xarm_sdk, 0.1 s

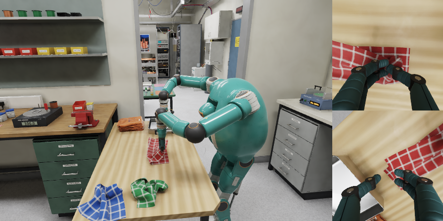R 409 -177 106, 0 9 -100, 57 82 7, 29, tips 0 -24 146, 12 23 147, -12 23 147. L 448 71 68, 0 -4 -100, 3 100 -4, 0, tips 0 5 142, 12 -6 144, -12 -5 144. Base. Camera 526 1110 668, -10 -94 -32, -99 11 -2
right.set_servo_cartesian([409.2, -177.2, 105.7, 175.9, -2.6, 145.3])
right.set_gripper_position(196)
right.move_thumb(0.0, -23.5, 145.9)
right.move_index(11.5, 22.6, 146.5)
right.move_middle(-11.5, 22.6, 146.9)
left.set_servo_cartesian([448.0, 70.7, 67.6, -177.6, -0.2, 178.1])
left.set_gripper_position(0)
left.move_thumb(0.0, 5.4, 141.6)
left.move_index(11.5, -6.0, 143.9)
left.move_middle(-11.5, -4.6, 143.7)
base.move(0.0, 0.0, 0.0)

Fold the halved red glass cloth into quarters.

right.set_servo_cartesian([409.2, -177.1, 105.7, 175.9, -2.6, 145.3])
right.move_thumb(0.0, -23.9, 145.9)
right.move_index(11.5, 22.0, 146.5)
right.move_middle(-11.5, 22.0, 146.8)
left.set_servo_cartesian([444.0, 71.5, 59.0, -177.6, -0.1, 178.1])
left.move_thumb(0.0, -16.3, 127.6)
left.move_index(11.5, 12.8, 134.0)
left.move_middle(-11.5, 12.9, 134.5)
